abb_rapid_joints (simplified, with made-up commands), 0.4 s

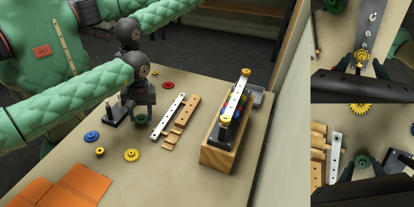R joints 93 27 -90 114 93 -90 -49, 641 42 31, 0 0 -100, -70 -71 0, 50. L joints 103 49 -94 137 99 -88 14, 510 131 69, 0 0 -100, -96 -27 0, 64. Torso joints 466. Camera 1104 -323 606, -55 52 -66, 71 70 -5
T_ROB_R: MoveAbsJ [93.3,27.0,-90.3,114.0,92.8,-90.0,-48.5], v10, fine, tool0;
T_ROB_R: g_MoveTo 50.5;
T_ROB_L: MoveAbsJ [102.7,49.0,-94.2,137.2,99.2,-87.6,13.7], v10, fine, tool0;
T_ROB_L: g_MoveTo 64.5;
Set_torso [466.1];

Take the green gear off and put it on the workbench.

T_ROB_R: MoveAbsJ [92.8,27.1,-91.7,114.0,91.8,-88.6,-48.8], v50, fine, tool0;
T_ROB_R: g_MoveTo 40.6;
T_ROB_L: MoveAbsJ [101.2,49.1,-95.2,137.5,96.9,-86.8,13.9], v50, fine, tool0;
